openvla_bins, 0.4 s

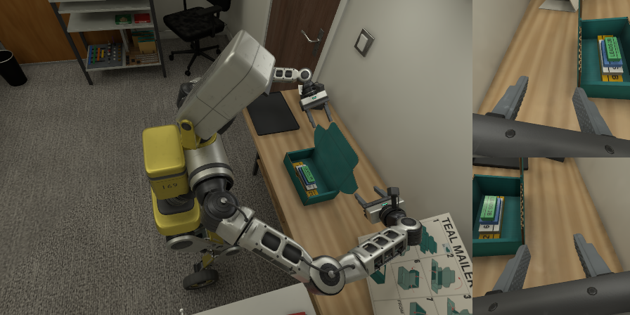R 461 126 897, -7 -37 93, 93 -37 -8, 60. L 366 -151 1089, 37 93 3, -93 37 8, 61. Base. Camera 919, 7 -58 -81

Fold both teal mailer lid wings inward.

114 123 133 123 116 137 138 119 140 121 124 115 137 142 128 128 128
